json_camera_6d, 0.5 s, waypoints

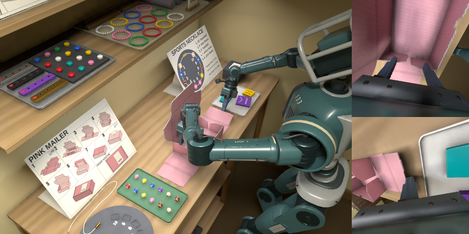R 259 -43 1658, -23 93 29, 48 -15 87, 0. L 58 130 1384, -2 74 67, 83 38 -40, 69. Base. Camera 1098, 0 -75 -66
{"right": {"position": [0.259, -0.043, 1.658], "rotation": [-0.847, -0.340, 0.408, 0.478, -0.150, 0.865], "gripper": 0.000}, "left": {"position": [0.058, 0.130, 1.384], "rotation": [0.551, -0.549, 0.628, 0.834, 0.385, -0.396], "gripper": 0.069}, "base": [0.000, 0.000, 0.000]}

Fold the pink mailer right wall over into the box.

{"right": {"position": [0.230, -0.032, 1.615], "rotation": [-0.850, -0.345, 0.399, 0.359, 0.175, 0.917], "gripper": 0.011}, "left": {"position": [0.058, 0.144, 1.392], "rotation": [0.551, -0.551, 0.627, 0.835, 0.373, -0.405], "gripper": 0.070}, "base": [0.000, 0.000, 0.000]}
